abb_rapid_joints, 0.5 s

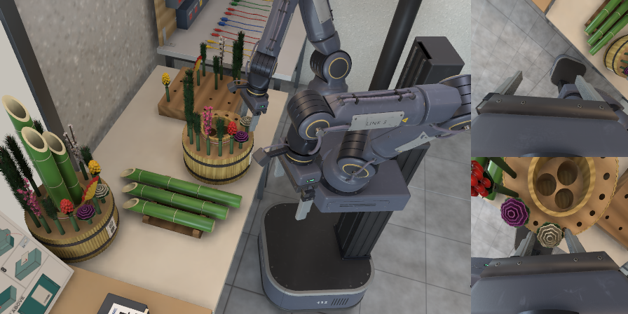R joints -11 24 17 131 -49 35 49, 339 -87 185, 16 6 -99, 34 -94 0, 61. L joints -23 -15 -31 95 -28 92 5, 296 404 432, 3 1 -100, 26 -97 0, 110. Torso joints 526. Base. Camera 465 936 1142, -6 -67 -74, -100 5 3
T_ROB_R: MoveAbsJ [-11.1,24.1,17.1,131.1,-49.3,35.2,48.5], vmax, fine, tool0;
T_ROB_R: g_MoveTo 61.3;
T_ROB_L: MoveAbsJ [-23.3,-14.7,-31.3,95.0,-27.7,92.4,4.6], vmax, fine, tool0;
T_ROB_L: g_MoveTo 110.0;
Set_torso [525.9];
Set_base [0.0,0.0,0.0];

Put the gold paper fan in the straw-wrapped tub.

T_ROB_R: MoveAbsJ [-8.3,13.3,22.4,128.1,-36.1,45.7,39.0], vmax, fine, tool0;
T_ROB_R: g_MoveTo 30.3;
T_ROB_L: MoveAbsJ [-23.4,-14.6,-31.4,94.9,-27.7,92.4,4.6], vmax, fine, tool0;
Set_base [0.1,0.0,0.0];
